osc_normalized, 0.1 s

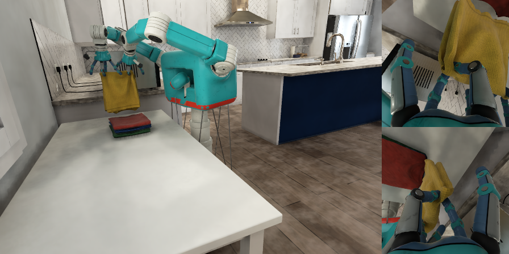R 430 -280 300, -5 -26 -96, -50 -83 25, 2, tips 0 -19 120, 75 0 122, 0 -3 121, -83 0 119. L 301 -250 303, -12 -65 -75, 46 64 -62, 3, tips 0 22 121, 76 0 122, 0 6 120, -75 0 122. Base. Camera 762 999 374, -54 -78 -32, -81 58 -6

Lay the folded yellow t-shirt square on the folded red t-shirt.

[0.004, 0.013, -0.023, 0.000, 0.000, 0.000, 1.00, 0.000, 0.000, 0.000, 0.000, 0.000, 0.000, 0.000, 0.000, 0.000, 0.000, 0.000, 0.000, 0.001, 0.012, -0.023, 0.000, 0.000, 0.000, 1.00, 0.000, 0.000, 0.000, 0.000, 0.000, 0.000, 0.000, 0.000, 0.000, 0.000, 0.000, 0.000, 0.000, 0.000, 0.000]
